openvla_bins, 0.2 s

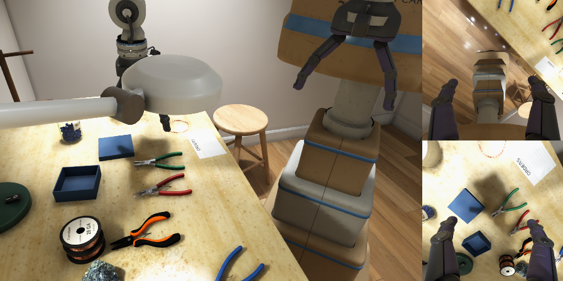R -165 -54 680, -4 82 57, 89 29 -35, 126, tips 0 -74 146, 0 74 147. L 226 -84 505, -4 82 57, -89 -29 35, 126, tips 0 75 146, 0 -74 147. Camera 470, 4 -82 -57

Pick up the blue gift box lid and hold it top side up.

128 128 128 128 128 128 255 128 128 128 128 128 128 128 128 128 128 128 128 255 128 128 128 128 128 128
